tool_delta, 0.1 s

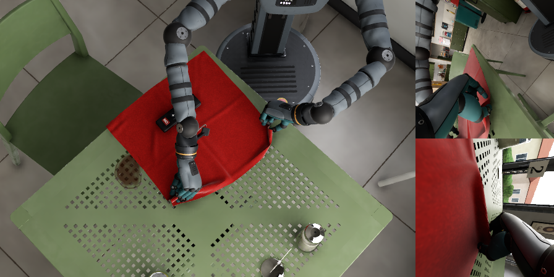R -48 1778 450, -55 70 -45, 64 1 -77, 4, tips 15 32 123, 16 58 124, 7 44 68, -10 41 60, -21 41 55. L 227 1777 672, -37 87 -31, 64 0 -77, 7, tips 15 -31 123, 16 -61 124, 7 -44 68, -10 -41 61, -22 -40 55. Camera 2541, 2 94 33, 100 -2 0

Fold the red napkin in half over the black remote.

R501505501500500500503t500498501i499506501m500498504r500500504l500499504 L498506503500500500493t501493499i501505499m500499498r500499498l501499498
